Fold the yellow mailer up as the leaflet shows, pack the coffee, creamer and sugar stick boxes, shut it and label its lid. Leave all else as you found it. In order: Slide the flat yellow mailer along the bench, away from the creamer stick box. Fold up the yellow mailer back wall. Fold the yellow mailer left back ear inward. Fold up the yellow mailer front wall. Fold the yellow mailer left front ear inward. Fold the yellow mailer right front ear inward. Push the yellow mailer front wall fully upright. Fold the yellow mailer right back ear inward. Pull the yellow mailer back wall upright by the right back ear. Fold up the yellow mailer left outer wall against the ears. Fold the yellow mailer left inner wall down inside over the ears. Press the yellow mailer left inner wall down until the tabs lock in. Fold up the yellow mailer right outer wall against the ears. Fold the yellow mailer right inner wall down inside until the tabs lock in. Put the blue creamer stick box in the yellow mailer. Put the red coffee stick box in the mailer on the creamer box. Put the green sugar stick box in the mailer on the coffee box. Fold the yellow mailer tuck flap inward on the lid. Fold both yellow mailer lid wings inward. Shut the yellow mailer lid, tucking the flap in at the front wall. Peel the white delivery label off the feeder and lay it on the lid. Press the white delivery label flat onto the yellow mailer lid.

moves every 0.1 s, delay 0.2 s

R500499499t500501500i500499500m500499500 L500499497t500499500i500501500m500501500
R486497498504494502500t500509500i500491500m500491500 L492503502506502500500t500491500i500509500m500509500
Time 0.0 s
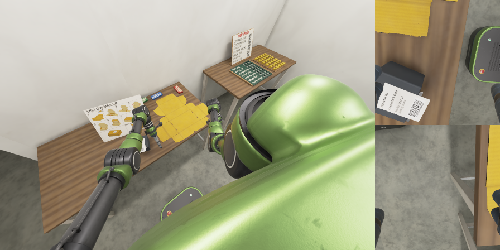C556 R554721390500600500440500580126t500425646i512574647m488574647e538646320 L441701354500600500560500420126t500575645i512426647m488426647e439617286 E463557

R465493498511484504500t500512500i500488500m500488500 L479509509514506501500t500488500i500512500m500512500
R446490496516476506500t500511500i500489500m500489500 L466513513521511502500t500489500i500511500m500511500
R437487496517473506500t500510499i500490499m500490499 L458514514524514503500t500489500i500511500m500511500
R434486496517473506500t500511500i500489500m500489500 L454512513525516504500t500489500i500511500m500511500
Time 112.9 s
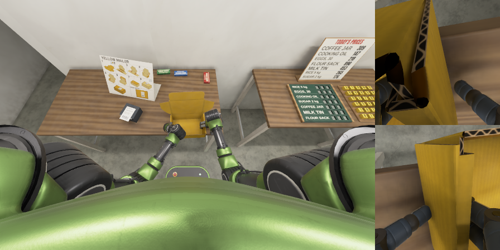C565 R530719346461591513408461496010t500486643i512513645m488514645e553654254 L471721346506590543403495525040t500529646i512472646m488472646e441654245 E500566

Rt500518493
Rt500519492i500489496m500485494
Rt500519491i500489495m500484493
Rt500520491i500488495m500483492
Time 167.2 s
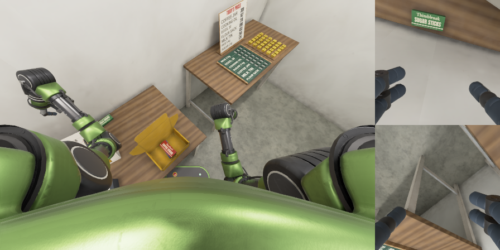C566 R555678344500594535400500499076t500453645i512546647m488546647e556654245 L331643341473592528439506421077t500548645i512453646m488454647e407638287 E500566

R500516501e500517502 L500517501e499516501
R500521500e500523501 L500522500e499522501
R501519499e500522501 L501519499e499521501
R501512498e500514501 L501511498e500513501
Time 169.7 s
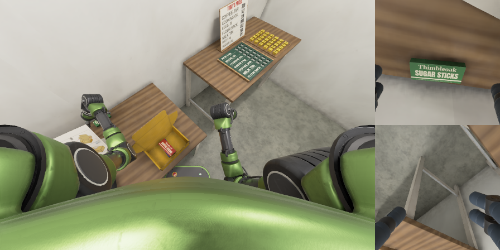C565 R554678345500594535400500499076t500453645i512546647m488546647e555654246 L347691348474594523433500426126t500575646i512426647m488426647e423647278 E500566

L485502513498500498500
L470506525497501496500
L462512532496501495500
L466521528496501496500
L478533517
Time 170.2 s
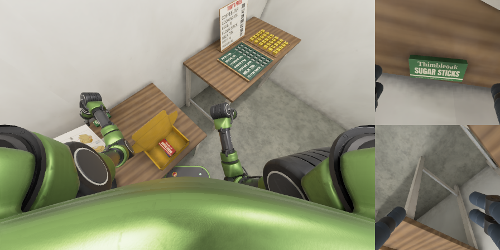C565 R554678345500594535400500499076t500453645i512546647m488546647e555654246 L343692352476595522433500426126t500575646i512426647m488426647e419644283 E500566

L490541507499500499500
L499540500
L502533498
L502526498
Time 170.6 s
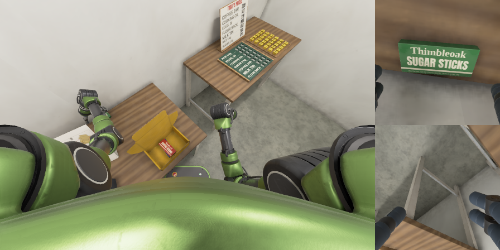C566 R555678344500594535400500499076t500453645i512546647m488546647e556654245 L334703359480596518432500427126t500575646i512426647m488426647e409635294 E500566

L501521499
L500512500
L501505499
hold
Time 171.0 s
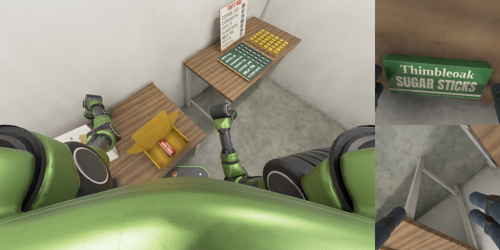C566 R554678345500594535400500499076t500453645i512546647m488546647e555654245 L334713359480596518432500427126t500575646i512426647m488426647e407632297 E500566

Lt500496500i500504500m500504500
Lt500495500i500505500m500505500
hold
Lt500497500m500504500
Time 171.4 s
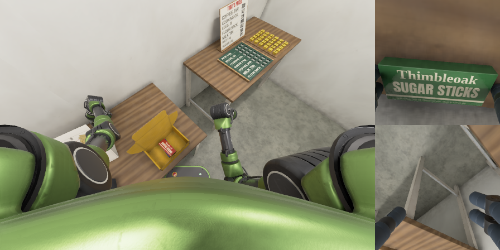C566 R554678344500594535400500499076t500453645i512546647m488546647e555654245 L334715359480596518432500427126t500575646i512427647m488427647e407632297 E500566

Lt500499500i500501500m500499500
Lt500496502i500503501m500502501
Lt500492503i500506502m500505502
Lt500490503i500508502m500508502
L501497499
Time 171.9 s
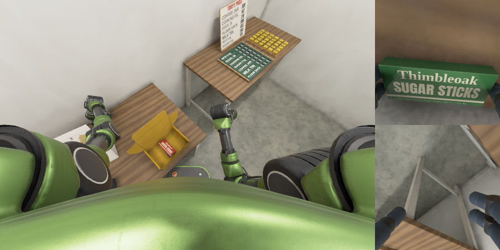C566 R554678344500594535400500499076t500453645i512546647m488546647e555654245 L334715359480596518432500427124t500571645i512430647m488430647e407632297 E500566

L501485499i500508502
L501471499
L501455499
L501445499
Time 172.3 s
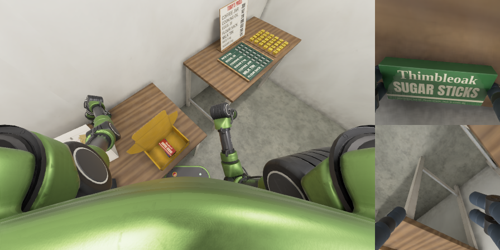C566 R554678344500594535400500499076t500453645i512546647m488546647e555654245 L334714359480596518432500427120t500569646i512431647m488431647e407632297 E500566

L501438499
L500435498
L499435492502499501500
L498436485503498501500
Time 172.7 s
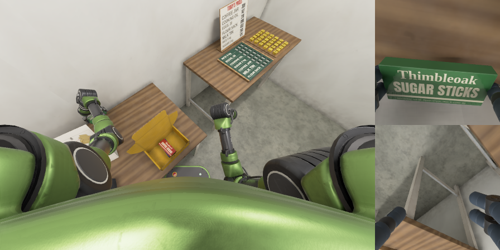C566 R554678344500594535400500499076t500453645i512546647m488546647e555654245 L334697359480596518432500427120t500569646i512431647m488431647e410636293 E500566

L497437477504497502500
L496437474505496502500
L496438472505496502500
L495439472505496502500
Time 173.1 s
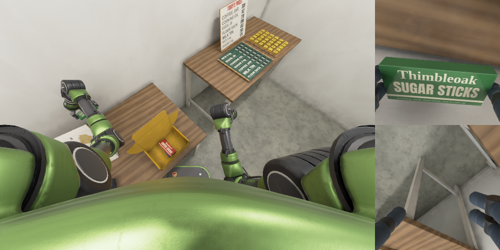C566 R554678344500594535400500499076t500453645i512546647m488546647e555654245 L333675355479595521433501425120t500569646i512431647m488431647e410637290 E500566

L495439472505496502500
L496442473505496502500
L498458481504497501500
hold
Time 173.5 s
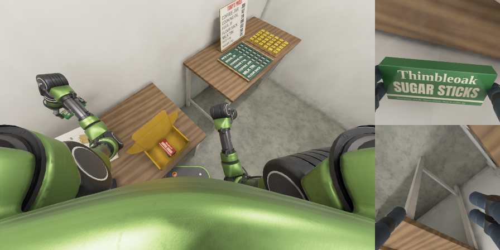C565 R554678345500594535400500499076t500453645i512546647m488546647e555654245 L331654346475593526437505422120t500569646i512431647m488431647e409638288 E500566

hold
hold
hold
hold
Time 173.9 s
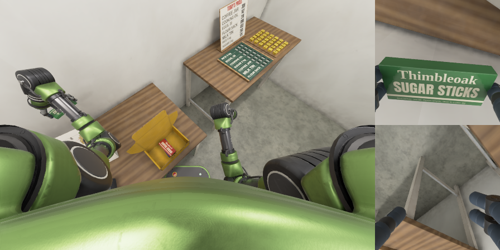C565 R554678345500594535400500499076t500453645i512546647m488546647e555654246 L330644341474592528439507421120t500569646i512431647m488431647e407637287 E500566

hold
L501498499
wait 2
R501497499 L501496500
R501491499e500491501 L501490499e500491501
R501482499e500483501 L501482499e500482501
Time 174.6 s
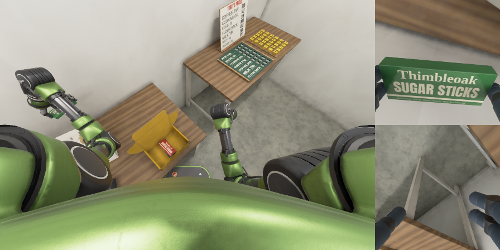C566 R554678345500594535400500499076t500453645i512546647m488546647e555654245 L330644342474592528439507421120t500569646i512431647m488431647e406637287 E500566

R501478499e500476501 L501476499e501477500
R501480499e500479501 L502479499e501479500
R501488499e500486501 L502486499e501487500
hold
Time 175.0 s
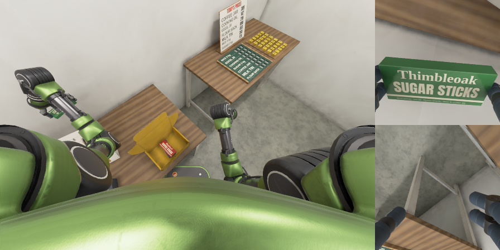C566 R555678345500594535400500499076t500453645i512546647m488546647e555655246 L330643342474592528439507421120t500569646i512431647m488431647e406638288 E500566

hold
Lt500493502i500509503
hold
L501498498
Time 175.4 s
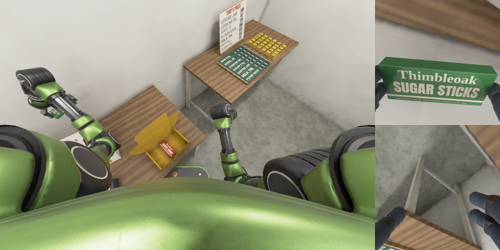C566 R554678345500594534400500499076t500453645i512546647m488546647e555654246 L330644342474592528439507421120t500569646i512431647m488431647e407637287 E500566

hold
B500499502
B497496509
B493491520
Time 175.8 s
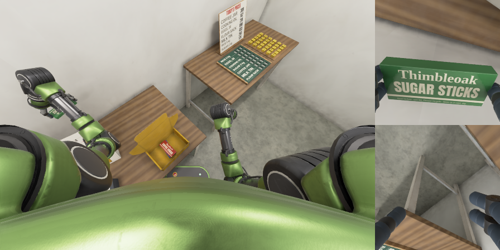C566 R554678345500594535400500499076t500453645i512546647m488546647e555654246 L330644342474592528439507421120t500569646i512432647m488432647e407637287 E500566

B488485532
B484480542
B481475552
B479472560
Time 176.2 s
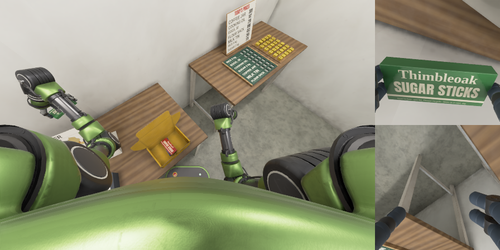C566 R555678344500594534400500499076t500453645i512546647m488546647e556654244 L331644341474592528439507421120t500569646i512432647m488432647e407637289 E500566

B477468567
B475466573
B474464577
B473463578
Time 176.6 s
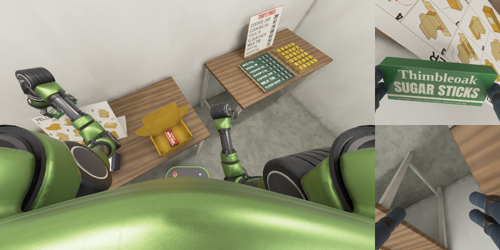C565 R555678345500594535400500499076t500453645i512546647m488546647e555654245 L331644342474592528439507421120t500569646i512432647m488432647e407637292 E500566

B473462578
B473463577
B475465574
B477468568
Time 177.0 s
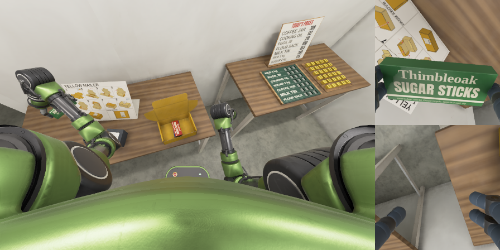C565 R555678345500594535400500499076t500453645i512546647m488546647e554654246 L331644342474592528439507421120t500570646i512432647m488432647e407637292 E500566

B479471562
B481475554
B484479545
B487484534
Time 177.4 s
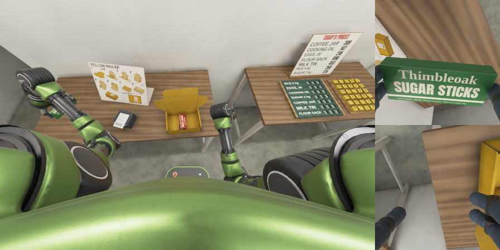C565 R554678345500594535400500499076t500453645i512546647m488546647e554654246 L330644342474592528439507421120t500570646i512432647m488432647e406637291 E500566

B491490523
B496495512
hold
hold
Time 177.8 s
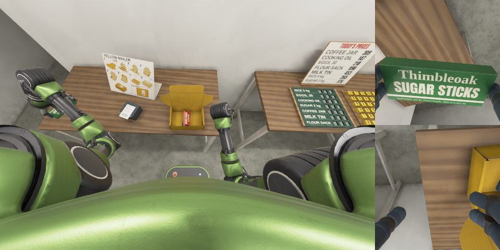C565 R554678345500594535400500499076t500453645i512546647m488546647e554654247 L330643342474592528439507421120t500570646i512432647m488432647e406637289 E500566

hold
hold
hold
hold
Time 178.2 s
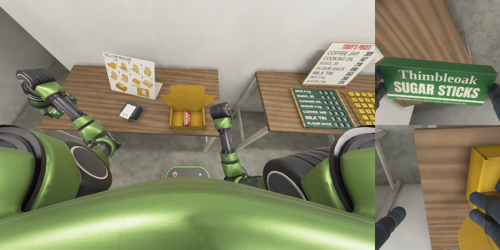C566 R555678345500594534400500499076t500453645i512546647m488546647e556654245 L330644342474592528439507421120t500570646i512432647m488432647e407637287 E500566

hold
hold
hold
hold
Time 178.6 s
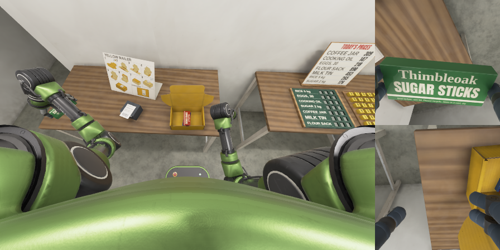C565 R554678345500594535400500499076t500453645i512546647m488546647e555654246 L330644342474592528439507421120t500570646i512432647m488432647e406637288 E500566

hold
L505499500
L520504511500504500500
L538509524500507500500
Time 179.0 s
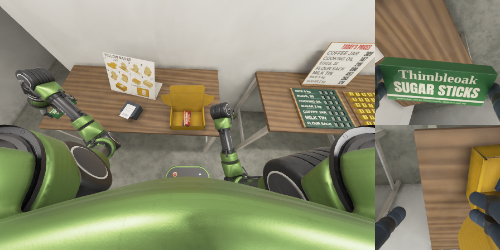C566 R554678345500594535400500499076t500453645i512546647m488546647e555654245 L330644342474592528439507421120t500570646i512432647m488432647e407637287 E500566

L552513533500510499500
L558514535500511499500
L561515533499511499500
L562515530499511499500
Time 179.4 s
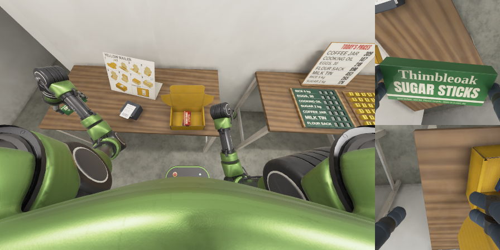C566 R555678345500594535400500499076t500453645i512546647m488546647e555654246 L343647350476592530433507426120t500570646i512432647m488432647e412639288 E500566

L563514526500512499500
L564514523500512499500
L565514520500512499500
L566514518500512499500
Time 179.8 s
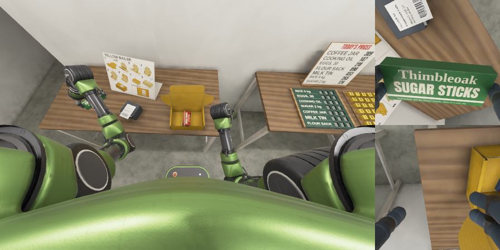C566 R554678345500594535400500499076t500453645i512546647m488546647e555654245 L364653361481593532423507436120t500570646i512432647m488432647e422643288 E500566

L567514515500513499500
L568514512500513499500
L568514508500513499500i500507502
L568514504500513499500
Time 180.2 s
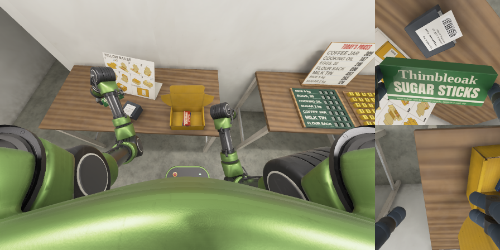C566 R554678345500594535400500499076t500453645i512546647m488546647e555654245 L386658367487593534415507448120t500570646i512432647m488432647e431646286 E500566

L568514500500514500500
L568513497500514500500
L568513493500514499500
L568513491500514499500
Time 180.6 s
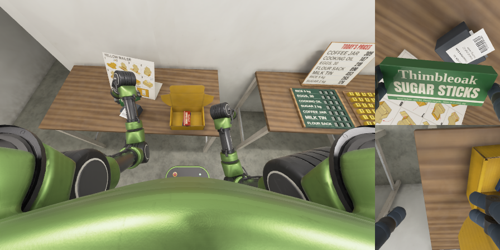C566 R554678345500594535400500499076t500453645i512546647m488546647e555654245 L410663369492593535408507462120t500570646i512432647m488432647e439649281 E500566

L567513487499514499500
L566514485499514499500
L565517490499512499500
L565521498499510499500
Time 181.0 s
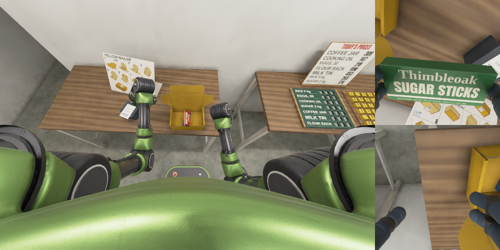C566 R554678345500594535400500499076t500453645i512546647m488546647e555654246 L433668366498593536403507477120t500570646i512432647m488432647e445651273 E500566

L565523503499509499500
L565524503498508499500
L565525500498507499500
L564525497498507500500
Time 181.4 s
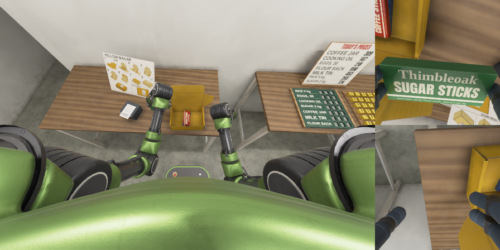C565 R554678345500594535400500499076t500453645i512546647m488546647e555654246 L456675366503594534401507489120t500570646i512432647m488432647e449652270 E500566

L564524492499507501500
L564524488499507502500
L564523484499506502500
L560525483498505503500
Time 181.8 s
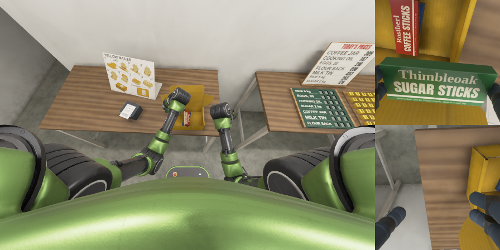C566 R554678345500594535400500499076t500453645i512546647m488546647e555654245 L478684365505595532400506497120t500570646i512432647m488432647e455651272 E500566

L543533490498502503500
L524542499497500504500
L508549506
L501549507498499501500
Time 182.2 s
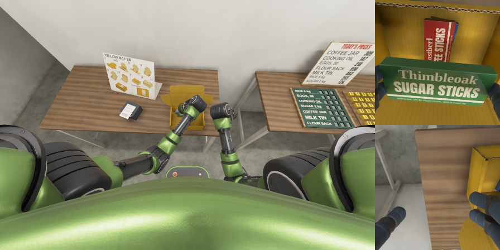C565 R554678345500594535400500499076t500453645i512546647m488546647e555654246 L497694361502595530400501502120t500570646i512432647m488432647e462649274 E500566

L499541505
L499529502t500495501i500506501m500505501
L499516500t500498501i500502501m500502501
Lt500501500i500499500m500499500
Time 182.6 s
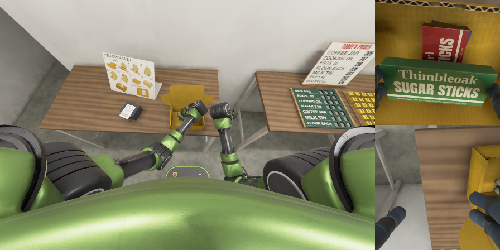C566 R554678345500594535400500499076t500453645i512546647m488546647e555654245 L498710363500596527400499501120t500570646i512432647m488432647e465647278 E500566

Lt500502500i500497500m500497500
Lt500502500m500497500
hold
Lt500501500i500499500
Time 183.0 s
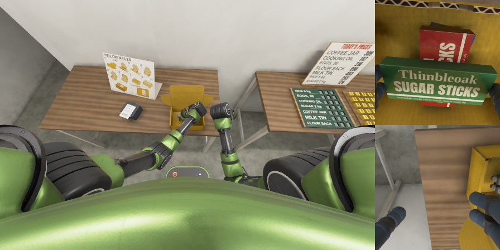C565 R554678345500594535400500499076t500453645i512546647m488546647e555654246 L498713363500596528400500501125t500572646i512429647m488429647e465647278 E500566

Lt500501500i500499500m500499500
R497501499500501502500t500504500i500496500m500496500 L500496499t500502500i500498500m500499500
R488509499499505513500t500512500i500488500m500488500 L500480498m500499500
R477518499497509525500t500512500i500488500m500488500 L499461496501500499500t500496500i500504500m500504500
R468522498496512534500t500512500i500488500m500488500 L496449491502499497500t500488500i500512500m500511500
R465519497495515537500t500512500i500488500m500488500 L490448487503496492500m500511500
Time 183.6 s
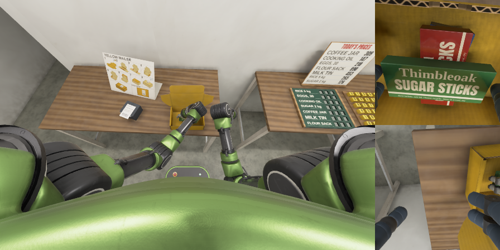C566 R553679345496594534400496500069t500456645i512543647m488542647e555654246 L498712363500596528400500501126t500575646i512426647m488427647e465647278 E500566

R465513496493516537500t500502500i500498500m500498500 L474460489501489480500t500489499i500510499m500510499
R466506496492516537500t500506499i500495499m500495499 L459473493498482467500t500489499i500510499m500510499
R467500497492516537500t500501500i500499500m500499500 L450476495497478458500t500489500i500510500m500510500
R469495498491517537500t500505499i500496499m500496499 L450470495498477454500t500488500i500511500m500511500
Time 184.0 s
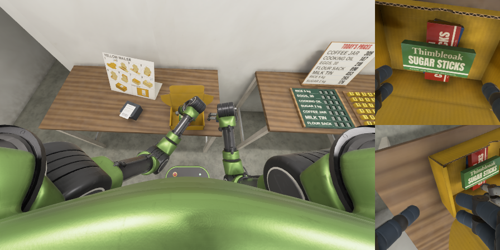C565 R541686344464587533412457518042t500470646i512529647m488529647e554654247 L495695360508595530401510496106t500563646i512439647m488439647e460650273 E500566

R472490501491516536500t500502500i500497500m500498500 L454458491501478455500t500487500i500512500m500512500
R476487506490516536500i500499500 L458449488504480457500t500488500i500511500m500511500
R482487517489515536500t500504500i500497500m500497500 L463443485506484461500t500488500i500512500m500512500
R487488528488515536500t500500501i500500501m500500501 L470445486506486464500t500488500i500512500m500512500
